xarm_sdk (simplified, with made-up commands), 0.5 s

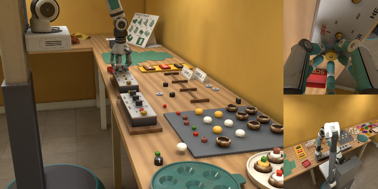R 442 98 77, 1 8 -100, -79 61 4, 34, tips 0 -24 147, 24 -8 147, 14 20 147, -14 20 146, -23 -8 146. Base. Camera 86 -1639 528, 25 91 -32, 96 -27 -1
arm.set_servo_cartesian([442.0, 98.4, 77.5, 177.8, 3.8, -127.9])
arm.set_gripper_position(180)
arm.move_thumb(0.0, -24.5, 146.8)
arm.move_index(23.7, -7.9, 146.6)
arm.move_middle(14.3, 20.3, 146.8)
arm.move_ring(-14.5, 20.3, 146.5)
arm.move_little(-23.1, -7.7, 146.5)
base.move(0.0, 0.0, 0.0)

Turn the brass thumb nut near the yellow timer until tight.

arm.set_servo_cartesian([442.0, 100.4, 77.6, 177.9, 1.7, -90.2])
arm.set_gripper_position(42)
arm.move_thumb(0.0, -16.3, 146.9)
arm.move_index(15.2, -5.3, 146.7)
arm.move_middle(8.5, 11.9, 147.1)
arm.move_ring(-9.7, 13.8, 146.6)
arm.move_little(-15.2, -5.1, 146.6)
